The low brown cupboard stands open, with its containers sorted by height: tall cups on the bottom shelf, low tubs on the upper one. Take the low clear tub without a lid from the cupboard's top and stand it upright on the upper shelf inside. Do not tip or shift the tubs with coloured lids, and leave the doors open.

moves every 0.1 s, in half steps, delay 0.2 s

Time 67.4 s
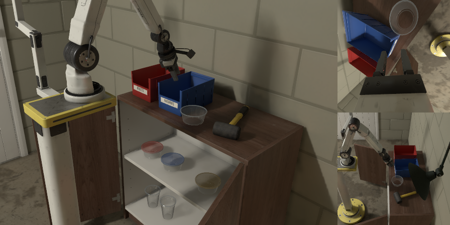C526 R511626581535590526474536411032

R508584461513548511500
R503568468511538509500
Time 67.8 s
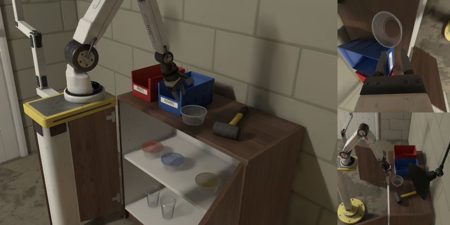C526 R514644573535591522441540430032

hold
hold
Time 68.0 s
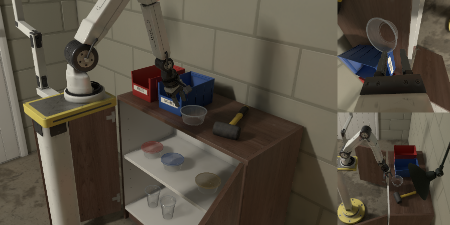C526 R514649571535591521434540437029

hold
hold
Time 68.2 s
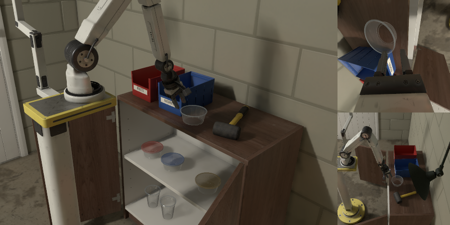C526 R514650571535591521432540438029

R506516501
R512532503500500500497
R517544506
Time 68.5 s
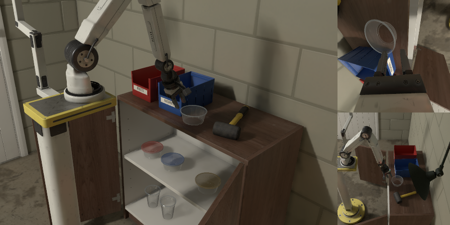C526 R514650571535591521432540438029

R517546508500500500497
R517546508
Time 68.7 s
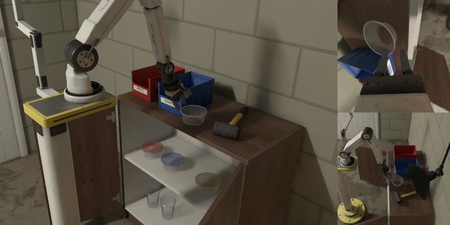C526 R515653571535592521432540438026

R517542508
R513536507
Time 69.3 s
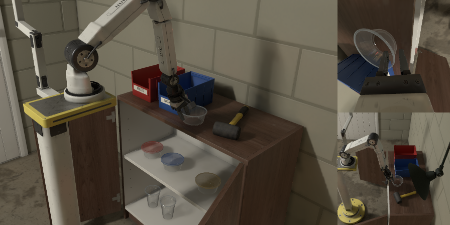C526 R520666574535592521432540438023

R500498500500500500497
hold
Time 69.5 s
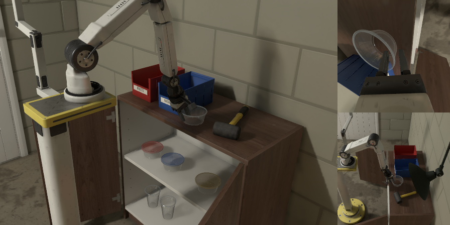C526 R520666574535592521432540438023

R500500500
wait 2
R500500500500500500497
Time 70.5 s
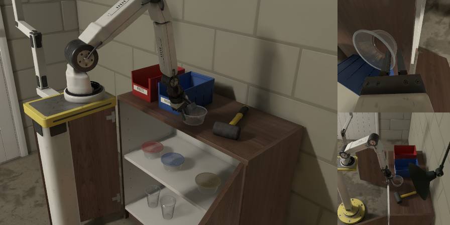C526 R520666574535592521432540438013

R500500500500500500497
hold
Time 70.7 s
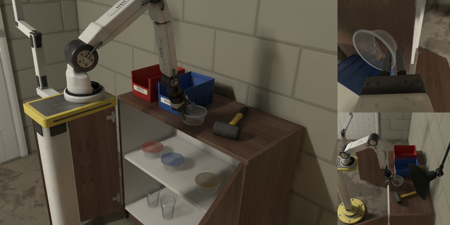C526 R520666574535592521432540438009

hold
hold
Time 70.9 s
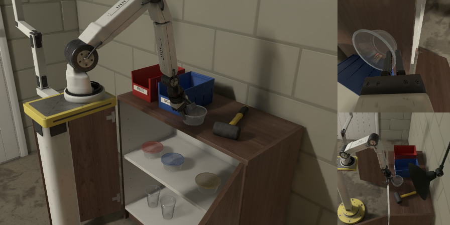C526 R520666574535592521432540438008

R500490498500502500497
R499478492
R497468484500504498500
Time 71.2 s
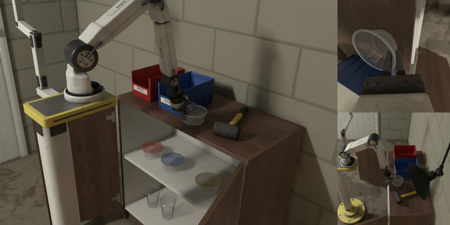C526 R520666574535592521432540438008

R490468479
R484472477500504500500
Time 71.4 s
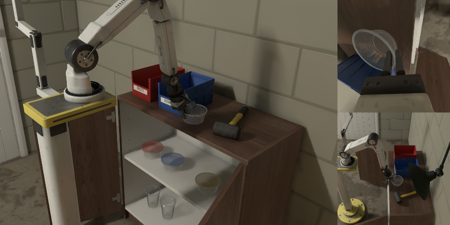C526 R520664573535592520432540439007

R482480478
R487490485
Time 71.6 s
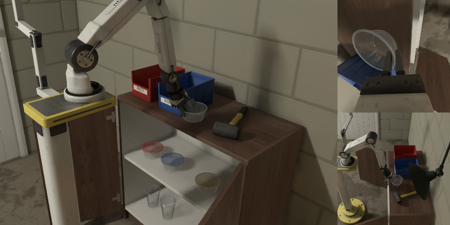C526 R519661571536591520431540440007

hold
hold
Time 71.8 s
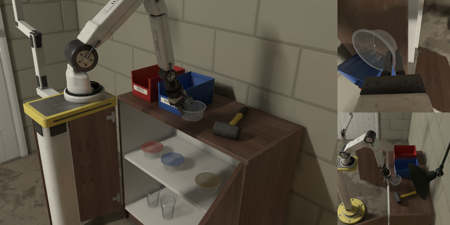C526 R517658569536591520430540440007

hold
R489500485500504500500
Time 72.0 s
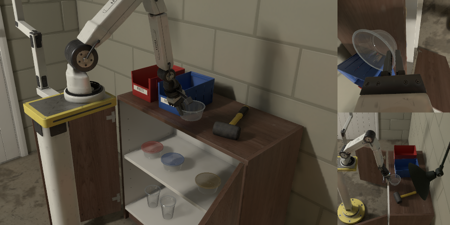C526 R517658568536591520430540440007

R475498466500506500500
R459498446500510502500
R448500435500512502500
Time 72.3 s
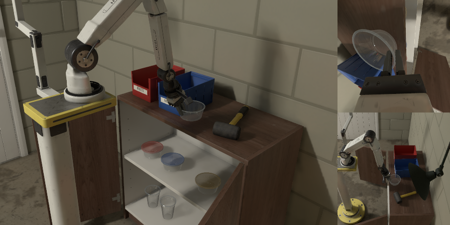C526 R516658567536591519430540441007

R441508427498514502500
R441518427498516502500
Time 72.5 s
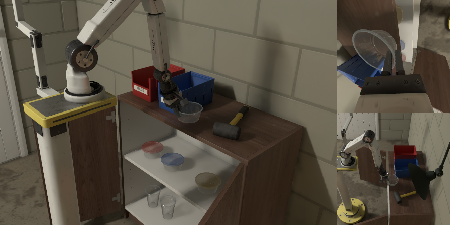C526 R512658562536592518428540443007

R446536439498514502500
R454552454500510502500
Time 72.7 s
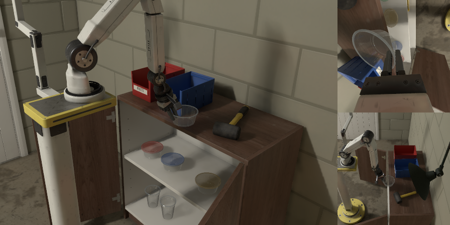C526 R506658554536592516425539447007

R461572471
R469586489500500498500
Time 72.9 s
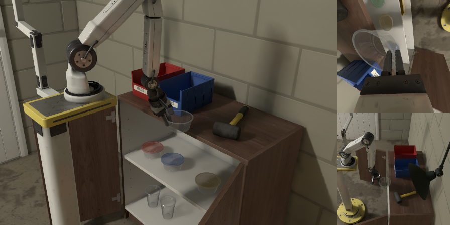C526 R501661547536592514422538451007

R476598506500496496500
R486602517502492496500
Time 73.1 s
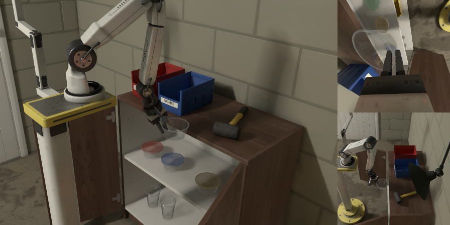C526 R497669544536592513420538453007

R494602527502488498500
R501598534500486498500
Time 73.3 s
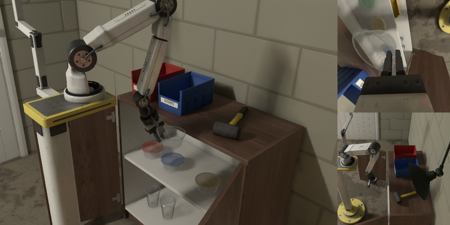C526 R494679544537592514422539452007

R508596541500486500500
R514596545500486500500
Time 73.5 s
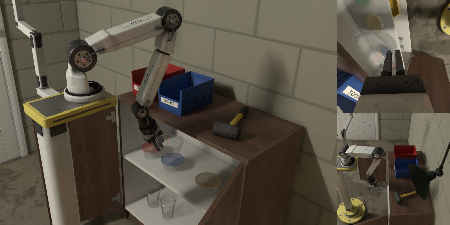C526 R493689546538591516424540449007

R516594547500486500500
R517592549500488500500
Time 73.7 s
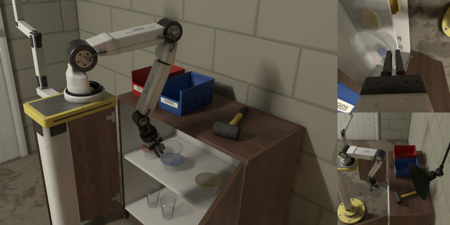C526 R494700551537591517427540445007

R519592548500488500500
R521592548500488500500
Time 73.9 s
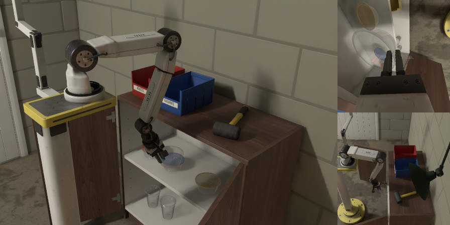C526 R496710555536591519430540441007

R521592548500488500500
R521588550500490500500
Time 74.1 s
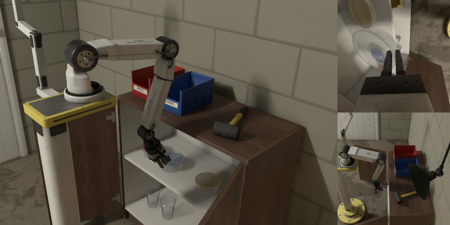C526 R497719561535591521432540438007

R525582548500490500500
R526572546500492500500
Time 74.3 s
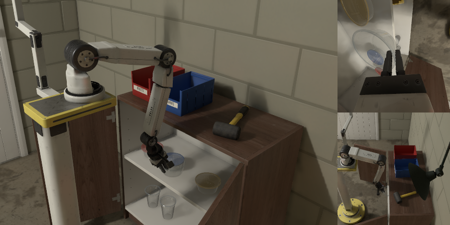C526 R499729566534591522435540436007

R526554538
R523536528500498500500
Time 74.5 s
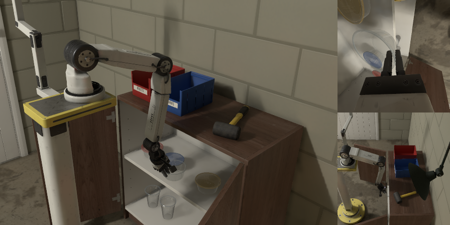C526 R502738571534591523437540433007

R513518515
hold
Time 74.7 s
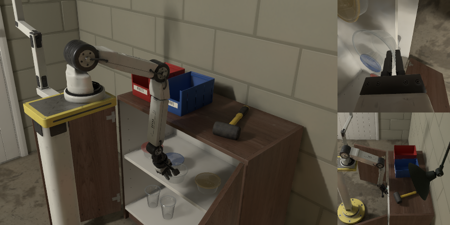C526 R504744575533591524439540432007

R500500500
hold
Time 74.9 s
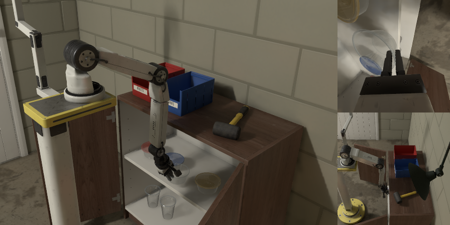C526 R506746577533591524439540432007

hold
R513508511
R524516522500498500500
R528524525
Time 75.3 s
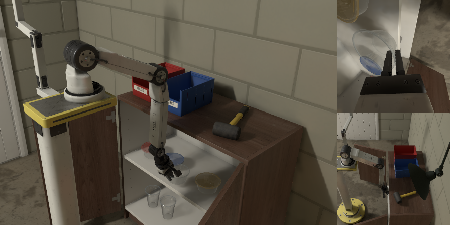C526 R506746577533591524439540432007

R524528520
R515526513
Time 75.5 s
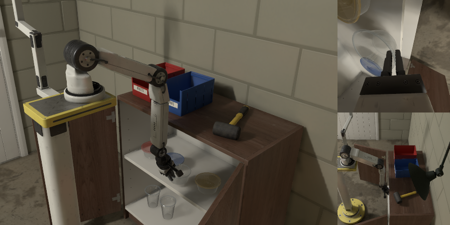C526 R508748579533591524439540431007

R507522507
R502514502
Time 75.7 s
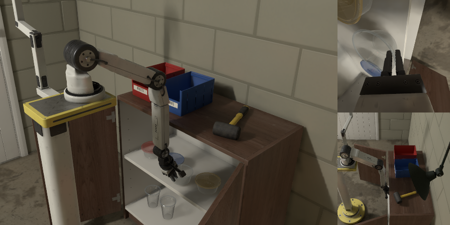C526 R511751582533591524440540431007

R502506500
hold
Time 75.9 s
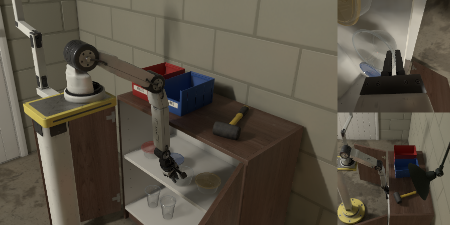C526 R512753582533591524439540431007

hold
hold
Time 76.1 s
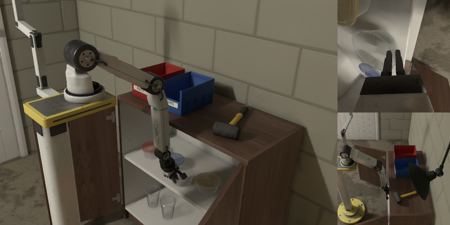C526 R512754582533591524440540431007

R500500500500500500520
hold
hold
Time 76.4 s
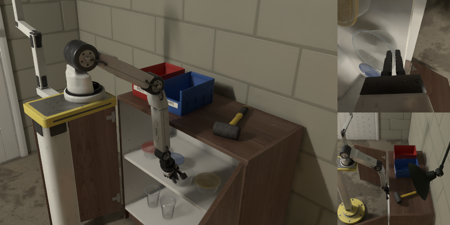C526 R512754582533591524440540431007

hold
R498498498
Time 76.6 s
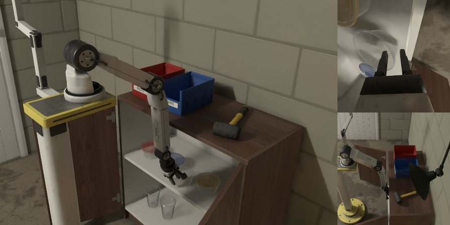C526 R512754582533591525440540431027

R493484495
R489468491
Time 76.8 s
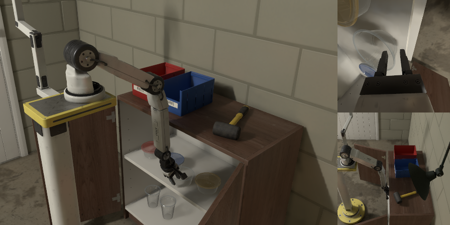C526 R512754582533591524440540431027

R483452488
R474446482500500500512
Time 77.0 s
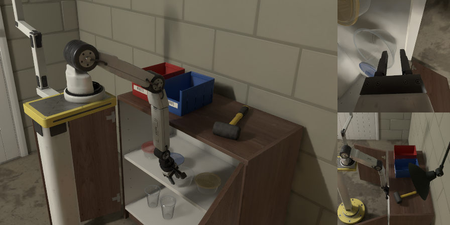C526 R511752582533591524440540431027

R461446471
R446452461500500500518
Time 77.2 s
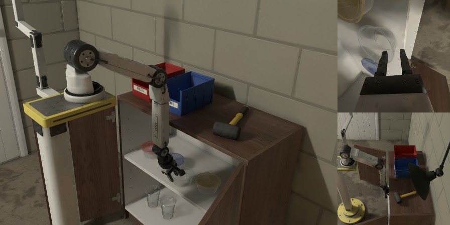C526 R509747580533591524440540431027

R435458454
R429464450500500500510
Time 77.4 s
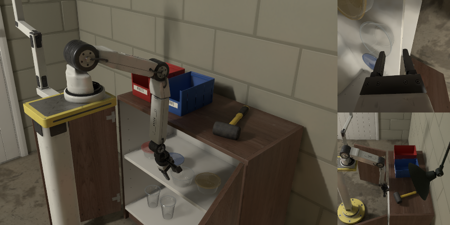C526 R505741577533591524440540431050

R433470454
R444476459500500500504
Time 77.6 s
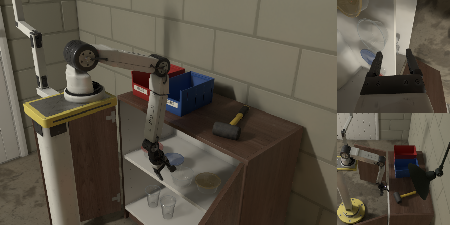C526 R498737572533591525440540431062

R459482470
R472488479
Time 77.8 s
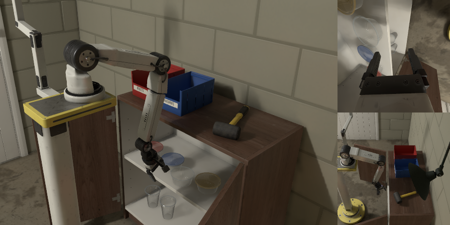C526 R491734567533591525440540431067

R485494489
hold
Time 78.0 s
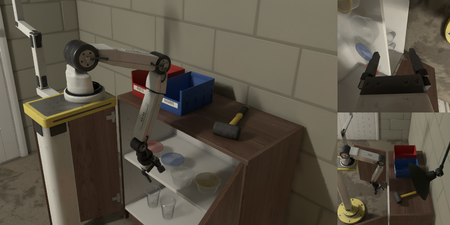C526 R487732564533591525440540431067

hold
hold
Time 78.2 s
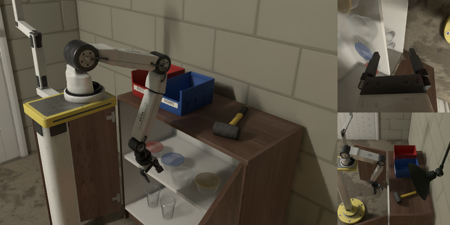C526 R486731563533591525440540431067

hold
hold
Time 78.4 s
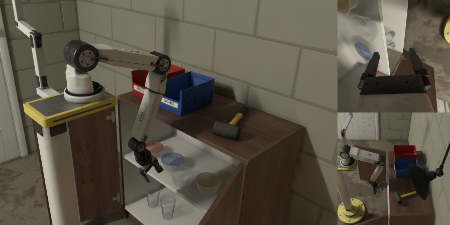C526 R486732563533591525440540431067

hold
hold
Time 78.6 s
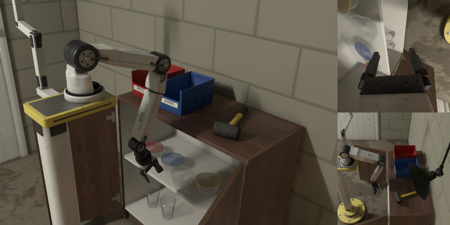C526 R486732563533591525440540431067

hold
hold
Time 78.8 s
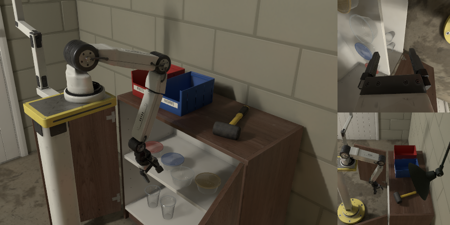C526 R486732563533591525440540431067

hold
hold
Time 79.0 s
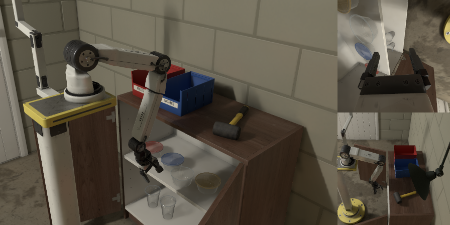C526 R486732563533591525440540431067

done
